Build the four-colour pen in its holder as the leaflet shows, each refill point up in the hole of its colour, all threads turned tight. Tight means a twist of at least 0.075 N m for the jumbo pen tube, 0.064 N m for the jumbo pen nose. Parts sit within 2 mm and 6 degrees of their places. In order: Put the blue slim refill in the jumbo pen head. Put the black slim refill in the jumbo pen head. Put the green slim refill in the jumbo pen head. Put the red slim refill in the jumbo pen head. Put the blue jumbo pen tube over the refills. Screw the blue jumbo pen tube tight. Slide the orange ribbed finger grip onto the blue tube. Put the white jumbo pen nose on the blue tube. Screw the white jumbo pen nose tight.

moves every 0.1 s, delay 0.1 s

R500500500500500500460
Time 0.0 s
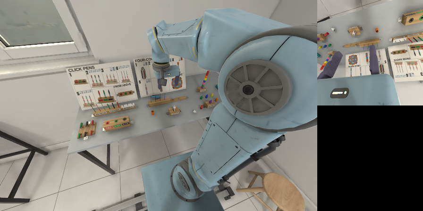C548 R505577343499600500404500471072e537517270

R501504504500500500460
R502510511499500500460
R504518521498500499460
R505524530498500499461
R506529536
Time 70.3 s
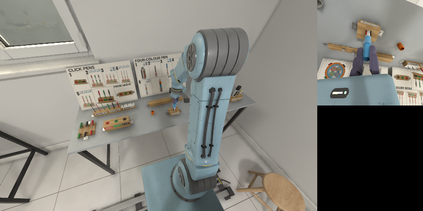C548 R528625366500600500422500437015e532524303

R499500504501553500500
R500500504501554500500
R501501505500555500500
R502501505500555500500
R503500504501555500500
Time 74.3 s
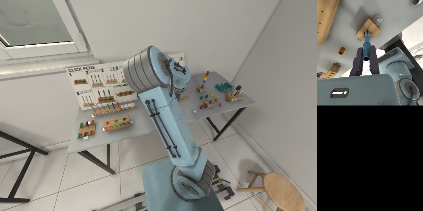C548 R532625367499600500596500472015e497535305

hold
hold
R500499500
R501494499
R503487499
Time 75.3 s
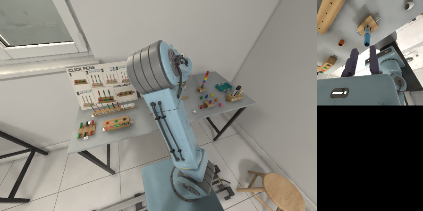C548 R532614367500600500598500481028e500530299

R460523496500485500500
R459528497499487500500
R460528497500488500500
R462530497500488500500
R464530496500488501500
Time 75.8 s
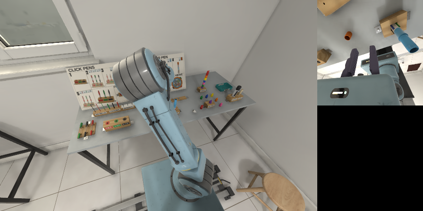C548 R509626365500600500599500512029e491534297

R471527497500490501500
R480522498500492500500
R488515499500495500500
R495509500
R499503500
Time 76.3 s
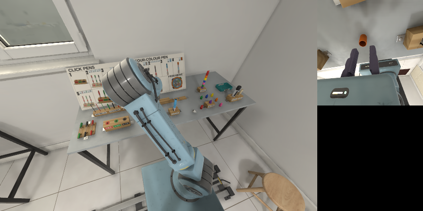C548 R495639364501600500596500528029e484540300

hold
hold
R500500500
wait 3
R499507500
R498514500
R497518500
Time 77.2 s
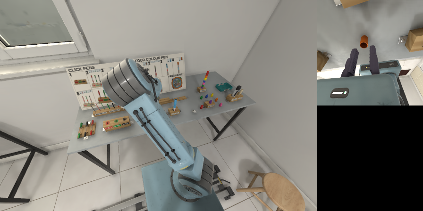C548 R495641364500600500596500528029e483541301

R498516500
R499512500
R499507499
hold
hold
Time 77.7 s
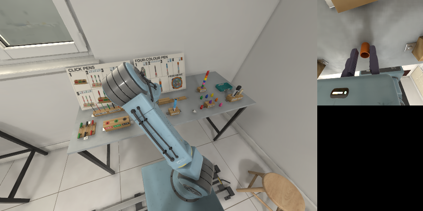C548 R494649364500600500596500528029e480544304

R500500501500500500471
hold
R500500500
hold
hold
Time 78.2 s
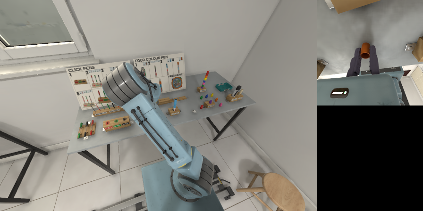C548 R493649364500600500596500528019e480544304

hold
R500495500
R500489500
R500481500
R501475500500498500500
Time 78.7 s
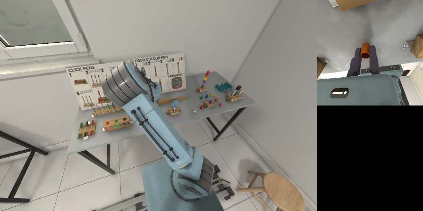C548 R494645364500600500596500528019e481543303

R511471502500492500500
R522469504500485500500
R532468505499484500500
R535470505499486500500
R539470506499487500500
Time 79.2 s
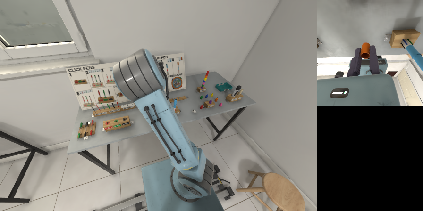C548 R504629365500600500588500547019e492534299

R540471506500487500500
R539473506500487499500
R539475506499487499500
R534481505499487500500
R526488504500488500500
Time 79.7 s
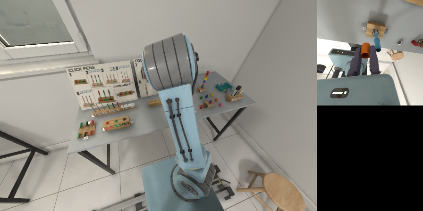C548 R523616368500600500575500566019e508527298

R516495502500492499500
R509500501
R503502501500499500500
hold
hold
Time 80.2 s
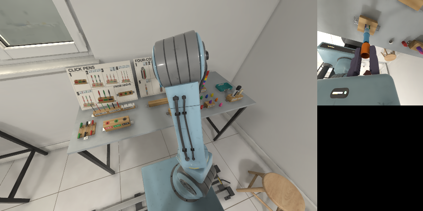C548 R531613369500600500566500575019e513526299

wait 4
R500501500
R500504499
R500505499
R500505499
R500504499
R501504500
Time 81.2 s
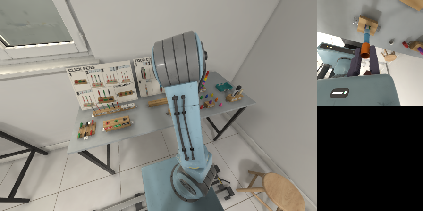C548 R531615369500600500566500575019e513526300

R501505500
R500506500
R499506499
R500506500
R500505500
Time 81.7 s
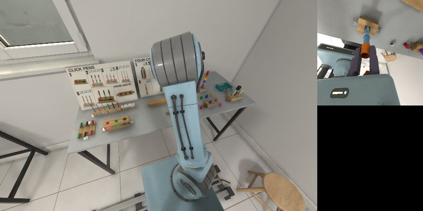C548 R531617369500600500566500575019e512527301

R500505500
R500506500
R500506500
R500506500
R500505500
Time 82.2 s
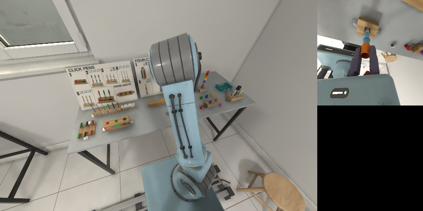C548 R531621369500600500566500575019e511528302

R500506500
R500506500
R500506500
R500505500
R500505500
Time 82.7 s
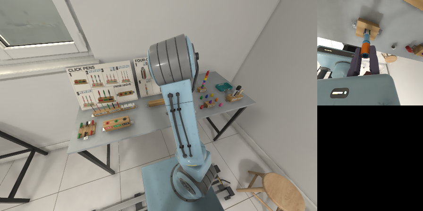C548 R531624369500600500566500575019e510529304

R500505500500500500510
hold
R500501500
hold
hold
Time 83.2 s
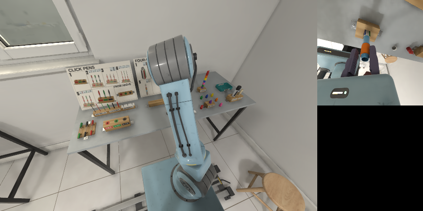C548 R531626369500600500566500575029e510529305

hold
R501494501
R502487502
R502475501
R503469501501499501500
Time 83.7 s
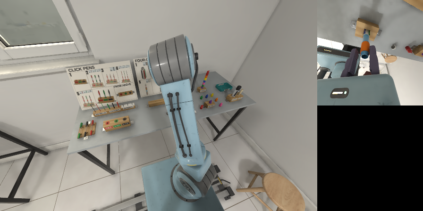C548 R532623369500600500566500575029e511528304

R512481501505492507500
R525499502510486514500
R535512501510486515500
R538517499508488513500
R538522500506489512500
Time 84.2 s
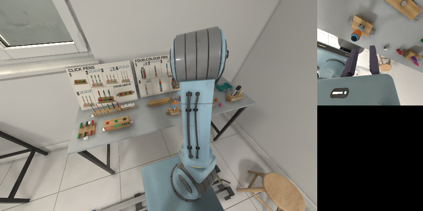C548 R541617370484598510554500584029e524524301

R539524499506490511500
R539525499505490511500
R539526499505489512500e534520537
R537527500505488513500e536524538
R530526499504489513500
